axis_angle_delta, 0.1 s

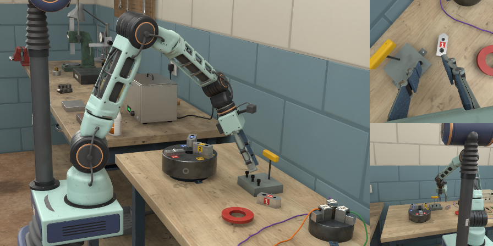R 557 -1 122, 38 -29 -88, -57 -82 2, 50. Base. Camera -259 -1382 690, 37 89 -27, 93 -38 3

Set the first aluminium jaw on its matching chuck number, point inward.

position: 1.8 -4.3 -1.8; rotation: -0.19 -0.25 -0.95 14.2
